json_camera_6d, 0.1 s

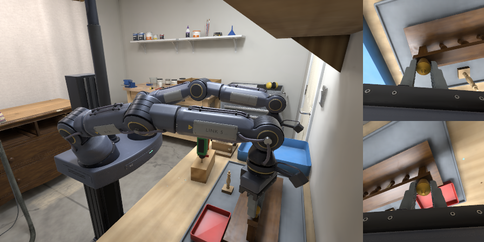R 200 237 516, 2 94 34, -73 24 -63, 25. L 356 142 778, 2 94 33, -74 24 -63, 25. Base. Camera 542, -1 -94 -33
{"right": {"position": [0.200, 0.237, 0.516], "rotation": [0.679, 0.237, -0.695, -0.734, 0.242, -0.635], "gripper": 0.025}, "left": {"position": [0.356, 0.142, 0.778], "rotation": [0.674, 0.234, -0.700, -0.738, 0.236, -0.632], "gripper": 0.025}, "base": [0.000, 0.000, 0.000]}

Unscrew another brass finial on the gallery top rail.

{"right": {"position": [0.200, 0.238, 0.515], "rotation": [0.677, 0.235, -0.698, -0.736, 0.245, -0.631], "gripper": 0.040}, "left": {"position": [0.356, 0.142, 0.779], "rotation": [0.669, 0.237, -0.705, -0.743, 0.234, -0.627], "gripper": 0.035}, "base": [0.000, 0.000, 0.000]}
